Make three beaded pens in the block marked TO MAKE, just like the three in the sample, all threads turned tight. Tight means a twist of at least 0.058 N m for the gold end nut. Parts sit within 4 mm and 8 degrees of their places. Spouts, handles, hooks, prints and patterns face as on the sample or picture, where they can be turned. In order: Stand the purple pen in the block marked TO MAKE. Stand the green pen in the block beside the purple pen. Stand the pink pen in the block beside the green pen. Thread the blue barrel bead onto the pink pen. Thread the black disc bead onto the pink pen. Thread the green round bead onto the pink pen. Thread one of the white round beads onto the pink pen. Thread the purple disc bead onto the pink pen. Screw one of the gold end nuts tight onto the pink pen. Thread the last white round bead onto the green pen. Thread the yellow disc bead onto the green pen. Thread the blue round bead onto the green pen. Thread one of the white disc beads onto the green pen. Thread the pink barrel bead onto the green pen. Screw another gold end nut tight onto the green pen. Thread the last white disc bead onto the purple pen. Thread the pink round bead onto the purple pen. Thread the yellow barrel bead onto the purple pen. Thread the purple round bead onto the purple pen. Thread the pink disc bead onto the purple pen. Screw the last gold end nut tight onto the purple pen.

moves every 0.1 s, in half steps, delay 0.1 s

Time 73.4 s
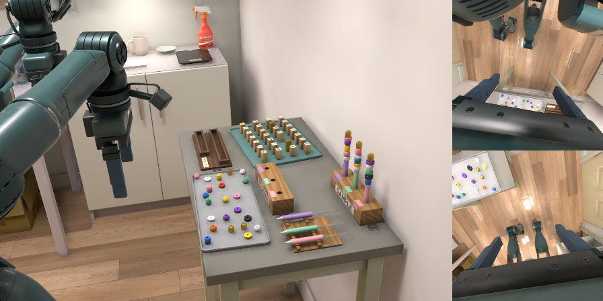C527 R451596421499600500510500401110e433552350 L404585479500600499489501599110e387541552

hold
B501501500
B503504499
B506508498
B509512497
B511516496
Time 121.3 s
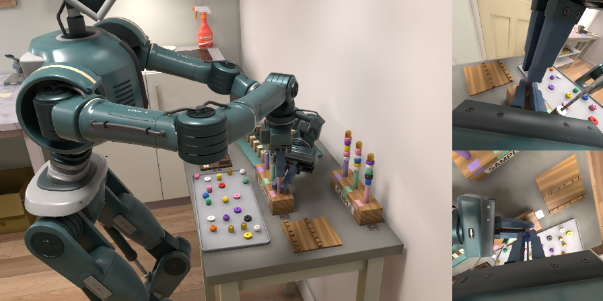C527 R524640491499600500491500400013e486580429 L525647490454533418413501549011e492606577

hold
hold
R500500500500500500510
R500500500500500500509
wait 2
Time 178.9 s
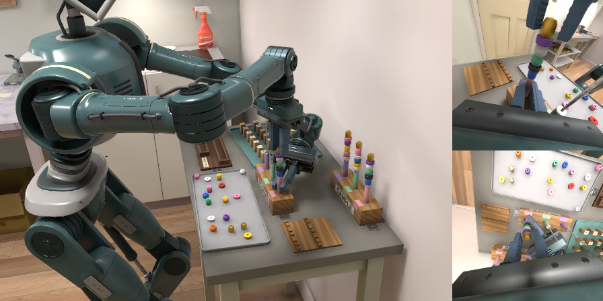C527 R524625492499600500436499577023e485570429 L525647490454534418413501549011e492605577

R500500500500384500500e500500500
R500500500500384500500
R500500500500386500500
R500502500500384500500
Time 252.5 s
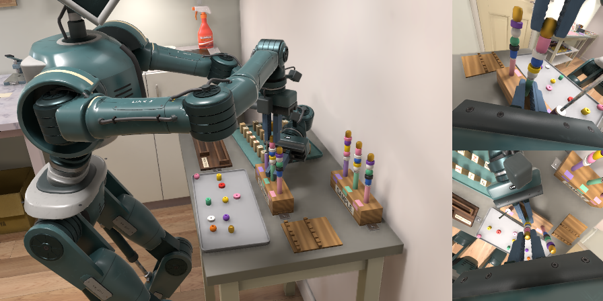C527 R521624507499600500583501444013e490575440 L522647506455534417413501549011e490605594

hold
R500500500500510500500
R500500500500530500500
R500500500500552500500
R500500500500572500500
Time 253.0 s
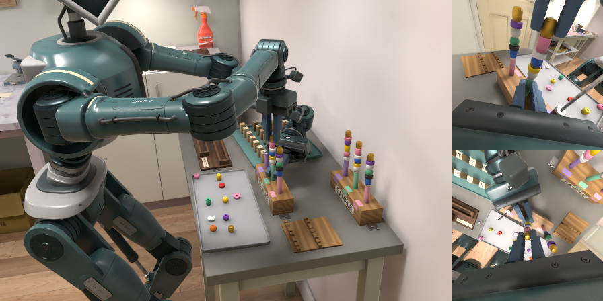C527 R521624507499600500578501437013e490575440 L522647506455534418413501549011e490605594

R500500500500574500500
R500500500500564500500
R500500500500542500500
R500500500500520500500
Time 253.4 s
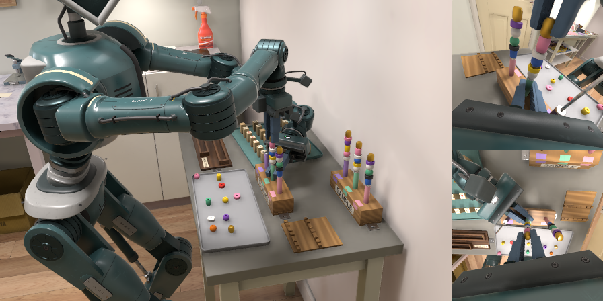C527 R521624507499600500539500408014e490574440 L522647506454534418413501549011e490605594

hold
hold
R500500500500500500510 L500500500500500502511
hold
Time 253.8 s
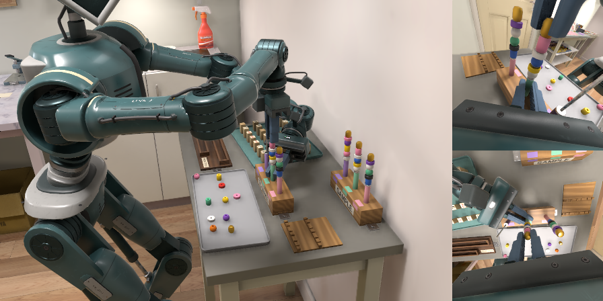C527 R521624507499600500531500405013e490574440 L522647506455534418413501549011e490605594

hold
hold
R498500499 L502500501
R486500495 L507496511
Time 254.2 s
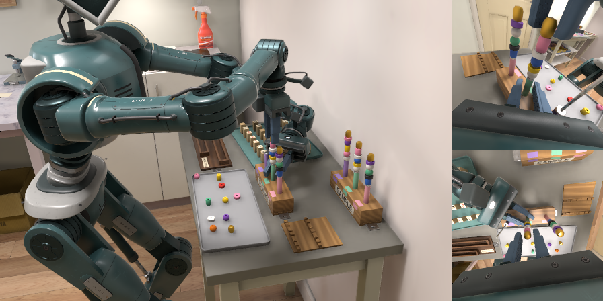C527 R521624507499600500531500405023e490574440 L522647506454533418413500549022e490605594

R475502490 L515490525
R463522476500506500500 L528482547500496498500
R455546460500514500500 L536480561500490498500
R448564449500518502500 L529486561500478500500
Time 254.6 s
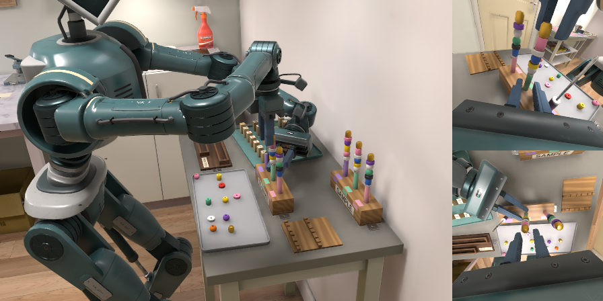C527 R516626504500600500529500404023e488575436 L525645511455533417412501548022e490604596

R441570447500522502500e472528435 L515494552500468502500
R435570446500524500500 L497500546500462500500
R429566447500524500504 L481502542500462500500e445490596
R426562450500524500500 L468502537500462500500e440484591
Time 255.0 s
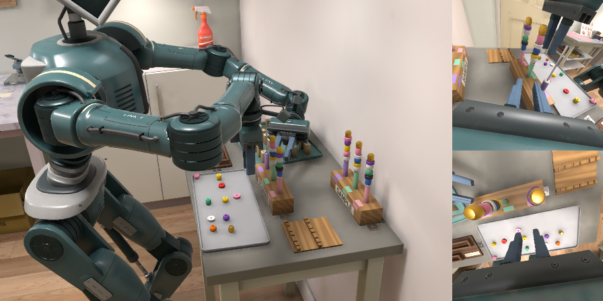C527 R504640493499600500514500401023e483581422 L529643523473534410404501529022e484603612

R424560451500522500500 L462502528500464500500e439488579
R430550458500520502500 L467502518500472500500
R440538465500516502500 L478498510500482500500
R457526476498512500500 L487500505500490500500
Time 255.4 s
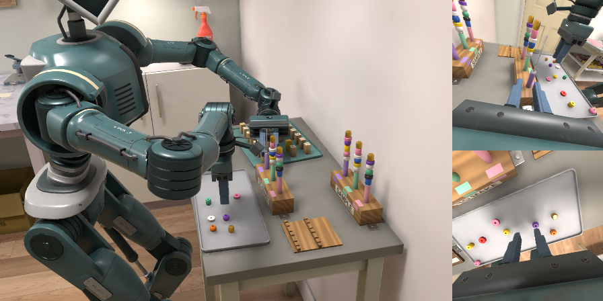C527 R488652483499600500498500400027e474587411 L522644529497534406400501503022e472600628

R471516484 L493500504
R486508493500504500500 L496500501498498500500
R495506497
R500502498 L500500500500500500500
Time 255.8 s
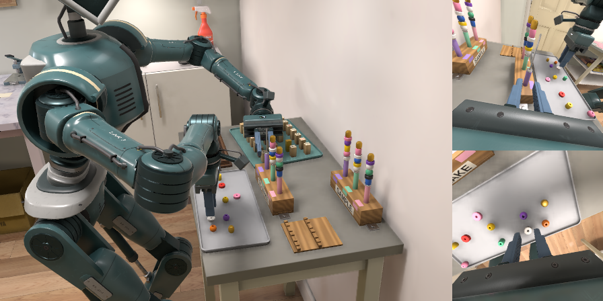C527 R481656480499600500492500400027e471589407 L520643530502534406400501498022e469600631

hold
hold
R500500500
R500502500 L500502498
R500512500 L500504490
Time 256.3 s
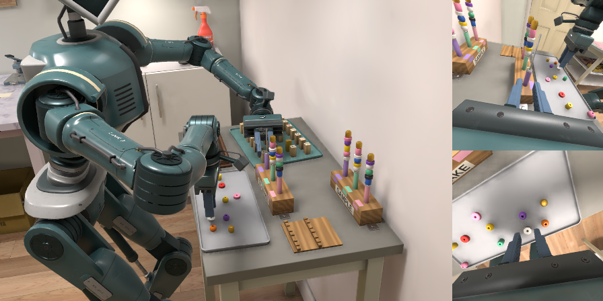C527 R481657479499600500491500400027e471589407 L520644530502534406400501498022e469600631

R498522500 L501508481
R498526500 L502512468
R500524500 L501514463
R500516500 L501512469
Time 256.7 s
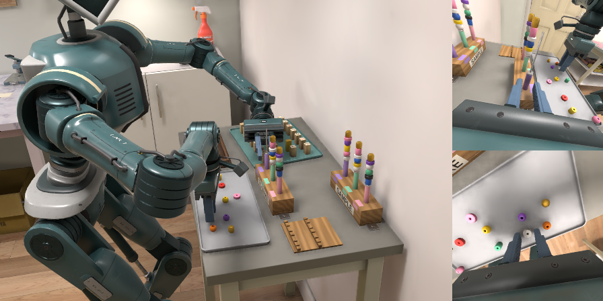C527 R481661480499600500491500400027e471591407 L520645525502533406400501499022e471601629

R500508500 L500508482
L500504490
L500502494
hold
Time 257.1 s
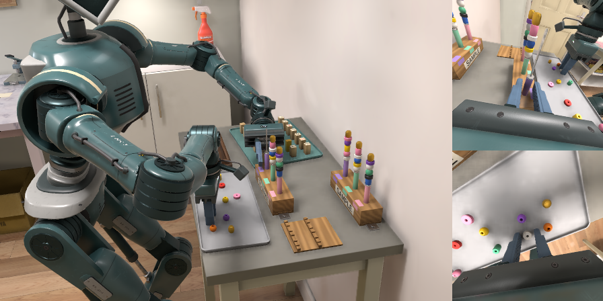C527 R481663480499600500491500400027e471593407 L520647521502534406400501498022e473603626

hold
R500500500500500500483 L500500500500500500478
hold
hold
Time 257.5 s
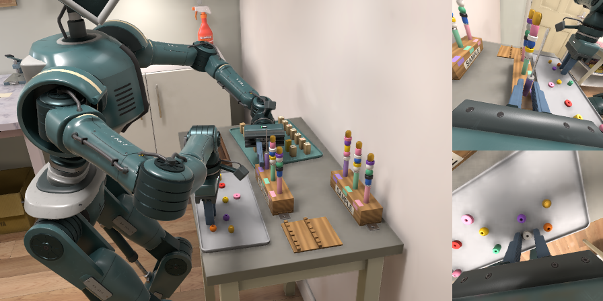C527 R481663480499600500491500400020e471593407 L521647521502534406400501498014e473603626

hold
R500498500
R500486502
R503470505500500500504
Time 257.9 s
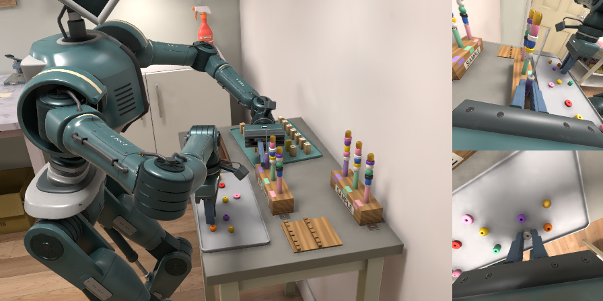C527 R481662479499600500491500400017e471593407 L521647521502534406400501498011e473603626

R510448524
R520432547
R535426566
R546430571
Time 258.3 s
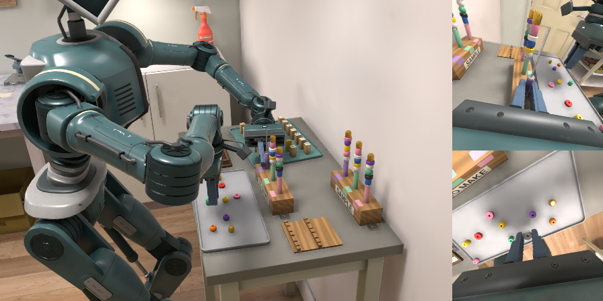C527 R484650486499600500492500400017e475588411 L521647521502534406400501498011e473603626

R553432571
R557434570
R563436571500500500500
R565438570e529460575
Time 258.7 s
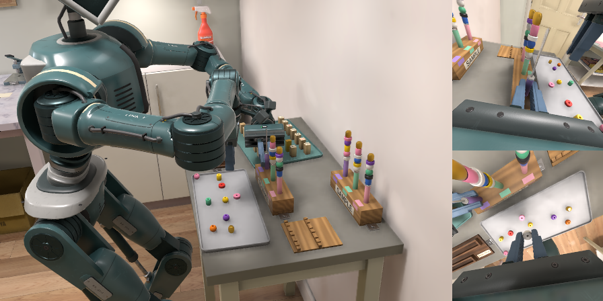C527 R496636501499600500492500400017e485582426 L521647521502534406400501498011e473603626

R568440568e525462576 Le502498500
R568442566
R566448558
R560460549
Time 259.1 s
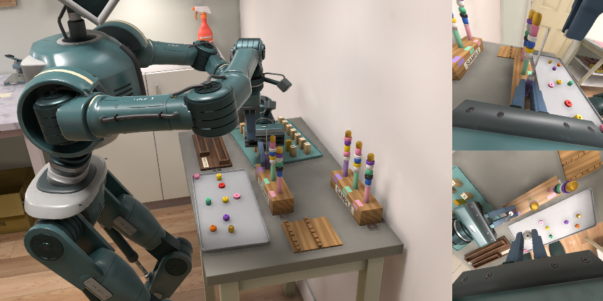C527 R510624515498600500492500400017e490574442 L521647521502534406400501498011e474603626

R544470535
R528482520
R515492511
R508496506
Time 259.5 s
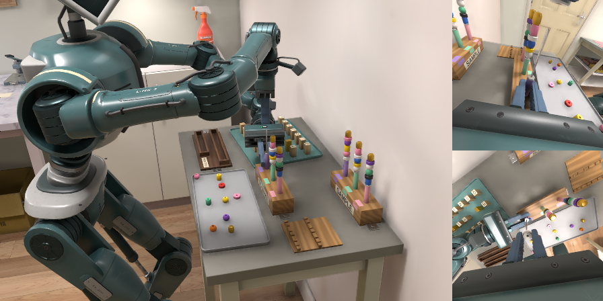C527 R519618522499600500492500400017e492571453 L521647521502534406400501498011e474603626

hold
hold
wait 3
R500502500
hold
